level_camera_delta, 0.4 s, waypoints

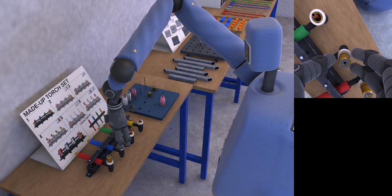R -161 910 974, 1 100 -1, 46 -1 -89, 27, tips 0 -26 177, 15 24 178, -15 24 178. Base. Camera 998, -3 58 81, 100 5 0

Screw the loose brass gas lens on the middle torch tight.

R498500498501412501501t500499500i500501500m500500500 B500501500
